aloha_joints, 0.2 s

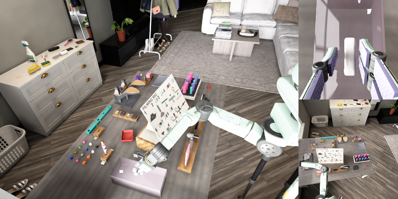R joints 28 101 -93 87 -109 77 74, 900 125 122, 52 -10 -85, -20 -98 0, 34. Torso joints 611. Base. Camera 708 678 1063, 14 -77 -62, -99 -13 -6
[0.496, 1.771, -1.626, 1.520, -1.901, 1.347, 1.295, 0.28, 0.611, 0.000, 0.000, 0.000]

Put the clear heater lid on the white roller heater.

[0.497, 1.765, -1.631, 1.525, -1.910, 1.342, 1.300, 0.28, 0.611, 0.000, 0.000, 0.000]
